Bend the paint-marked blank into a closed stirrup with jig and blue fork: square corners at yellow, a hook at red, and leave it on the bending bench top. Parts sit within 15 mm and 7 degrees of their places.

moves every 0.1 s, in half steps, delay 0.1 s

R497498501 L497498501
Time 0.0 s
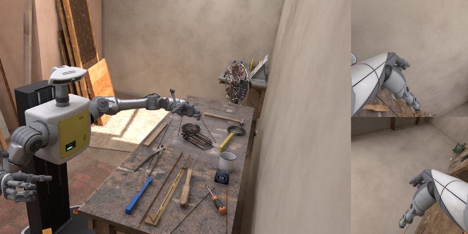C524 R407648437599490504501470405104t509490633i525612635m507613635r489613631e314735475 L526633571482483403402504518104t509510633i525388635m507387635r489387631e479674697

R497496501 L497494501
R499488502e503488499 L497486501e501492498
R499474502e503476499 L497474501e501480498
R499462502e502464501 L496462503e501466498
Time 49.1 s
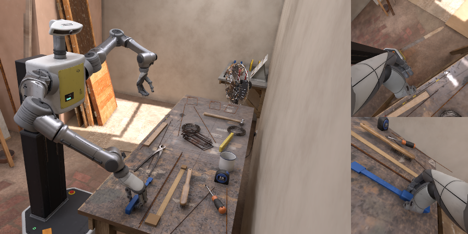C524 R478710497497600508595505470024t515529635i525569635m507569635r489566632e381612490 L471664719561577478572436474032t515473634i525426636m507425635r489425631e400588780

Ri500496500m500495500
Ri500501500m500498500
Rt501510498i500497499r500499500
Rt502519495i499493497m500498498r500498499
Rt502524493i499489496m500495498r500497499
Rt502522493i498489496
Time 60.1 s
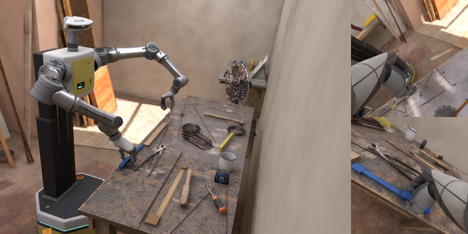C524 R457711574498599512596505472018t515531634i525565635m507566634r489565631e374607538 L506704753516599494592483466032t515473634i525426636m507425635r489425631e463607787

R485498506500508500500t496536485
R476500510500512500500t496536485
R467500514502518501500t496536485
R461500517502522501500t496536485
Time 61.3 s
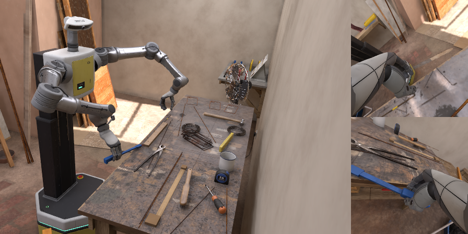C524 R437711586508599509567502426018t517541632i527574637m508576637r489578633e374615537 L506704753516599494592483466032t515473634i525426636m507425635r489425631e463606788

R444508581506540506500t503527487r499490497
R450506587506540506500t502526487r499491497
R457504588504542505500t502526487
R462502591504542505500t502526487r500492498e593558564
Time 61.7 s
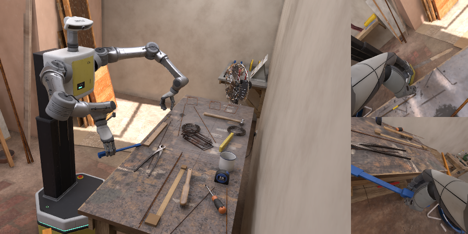C524 R428712599509599509543504410018t517540632i526573637m508575637r488576632e385625542 L506704752516599494592483466032t515473634i525426636m507425635r489425631e463607788

R478498579503542504500t504532485i496475491m499485494r500498500e597530569
R486500572503540504500t504532485e597516578
R492502569501540503500t504532485e591516584
R495500572501540503500t503531485i498473490r500498500e587506584
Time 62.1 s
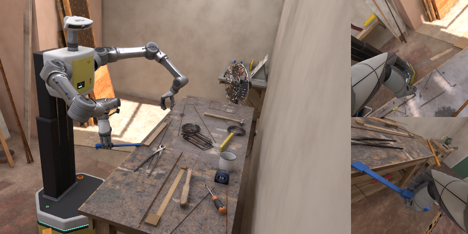C524 R424712614511599506514504401018t517540632i524574637m507575637r488576632e404634556 L506704753516599494593483466032t515473634i525426636m507425635r489425631e463607788

R498498588504540502500t502525487i498469489m499478492r500493498e583504591
R501496598504540500500t502523488r500492498e575502596
R509496601504540500500t502523488e567494591
R520496597504542500500t502523488r500493498e560486590
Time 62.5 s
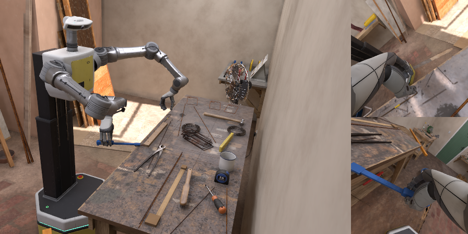C524 R423712625512599502486503401018t518544631i527577637m508580638r489582632e419635572 L506704752516599494592483466032t515473634i525426636m507425635r489425631e463607787

R527494592504542500500t502523488e554474584
R534494589505540498500t502523488e547470580
R540490586505540498500t502523489r500494499e541462575
R547490585506540497500t502523489e536460572
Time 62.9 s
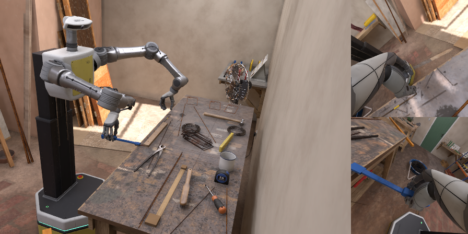C524 R427712639511599497458502409018t518545631i527578637m508580638r489582632e430631589 L505704752516599494592483466032t515473634i525426636m507425635r489425631e463607787

R554488581506540497500t502522489e528468565
R559490575505540496500t502522488e519490553
R565492569505542496500t502522488e513504543
R570494563506540494500t502522489e509512537
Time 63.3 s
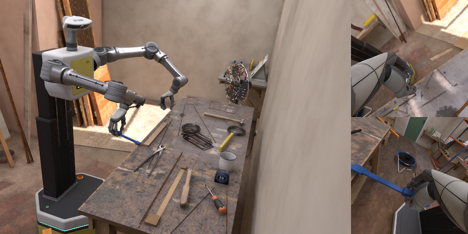C524 R434710652509599494433502425018t518545631i528579637m507580638r489582632e435626601 L505704753516598494592483466032t515473634i525426636m507425635r489425631e463607787

R574494556504540493500t502522489
R578496549504540493500t502522489
R580498541504540493500t502522489
R579498534504538493500t502522489
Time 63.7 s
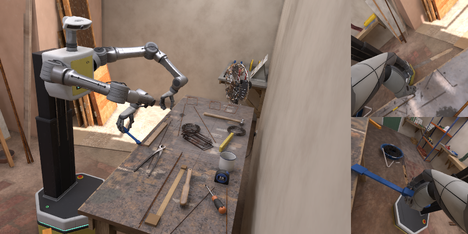C524 R444709661507599492415502448018t518546631i528579637m507580638r489582632e437630608 L505704753516598494592483466032t515473634i525426636m507425635r489425631e463607787

R572498526501532494500t502522489
R559500516501522494500t502522489
R544500508502514492500t502522489
Rt502522489
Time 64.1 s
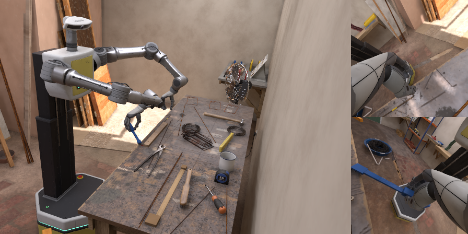C524 R453709666505599491406502466018t518546631i528579637m507581638r489582632e437633614 L506704754516598494592483466032t515473634i525426636m507425635r489425631e464607787

R523498499t502522489
Rt502522488
Rt502522488
R518498496501496494500t502522488
R507496495501490494500t502522489
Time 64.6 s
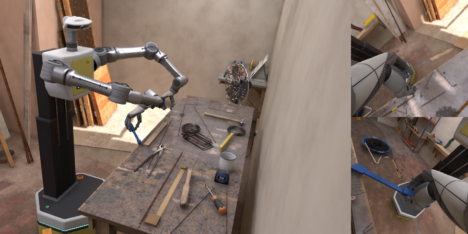C524 R454709666506599491405503468018t518546631i528579637m507581638r489582632e437633614 L505704753516598494592483466032t515473634i525426636m507425635r489425631e464607787

R496496491501484494500t502522489
R482494488500480496500t502522488r500494499
R475494487500478496500t502524487r500494499
R473492487499480497500t503528486i495471490m500481493r500495499
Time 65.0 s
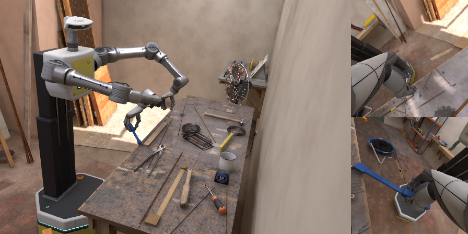C524 R452709666508599492409504460018t517541632i527575637m506575638r489577631e437631612 L506705754516599494593483466032t515473634i525426636m507425635r489425631e464607787

R478492490501484498500t504531484i495475491m500486494r500496499
R487494495t504532484m500486495r500497500
Rt504532484
R497496501t504531485m499486495
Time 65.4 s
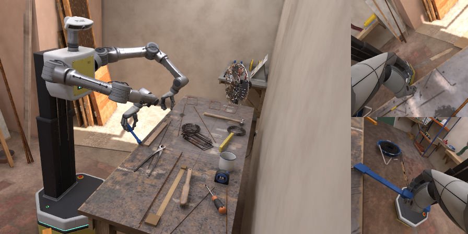C524 R448709664510599494413506451018t517539632i525573637m507573637r489573630e437630609 L506704753516599494592483466032t515473634i525426636m507425635r489425631e463607787

Rt504531485r500496499
Rt504532485
Rt504532484
R495496497t504532484
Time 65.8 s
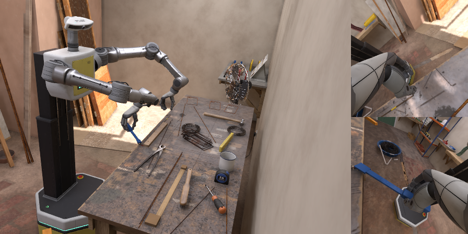C524 R448709664510599493413505450018t517539633i525573637m506573637r489572631e437629610 L506704753516599494592483466032t515473634i525426636m507425635r489425631e463607787

Rt504532484
Rt504532484
Rt504532484
Rt504532484
Rt503528487i498477493m500487496
R493498496498496499500t503525489i498479493m500489496r500497500
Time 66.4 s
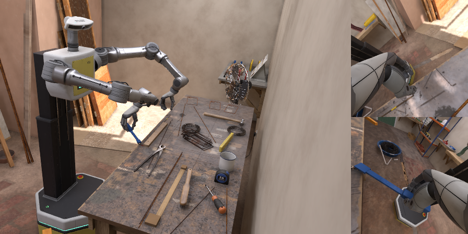C524 R448708664510599494413506450018t517539632i525573637m506573637r489572631e437629609 L506704753516599494592483466032t515473634i525426636m507425635r489425631e463607787

R487498491498492499500t502522490i498481494r500498500
R478496486500484500500t502521492i498483495m500490497
R469496481500478500500t502520492i498484495m500491497r500497499
R466496479500476500500t502519493i498485496
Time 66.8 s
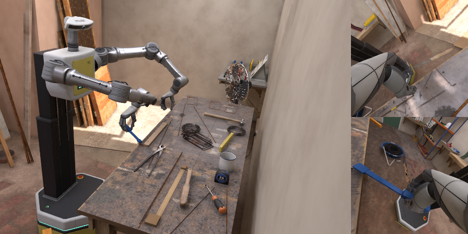C524 R445708662511599494418506444019t517537633i526572637m507572637r489572631e437628608 L506704753516599494592483466032t515473634i525426636m507425635r489425631e463607787

R465496481499476502500t502519493
R471492482499480502500t502518493
R477486488500484500500t502519493i499486496m499492497r500498500
R488480493500492500500t502519493
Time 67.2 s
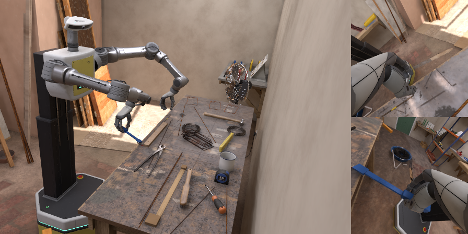C524 R439708658511599496428505431019t516537633i526572637m507572637r489572631e437626605 L506704753516599494592483466032t515473634i525426636m507425635r489425631e463607787

R493476496500496500500t502519493i498487496
R491470491500494500500t502519493r500497499e502466496
R484468480500486500500t502519493e503446499
R467468457497470501500t502519493m500493498e496440477
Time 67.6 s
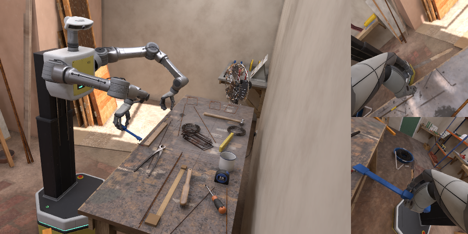C524 R438703657512599497431506427019t516537633i526572637m506572637r489572631e437622604 L506704753516599494593483466032t515473634i525426636m507425635r489425631e463607787

R449472434499454502500t502519493
R440478410500440500500t502519493
R442484393500430500500t502519493i499487497
R453490381497426501500t502519493
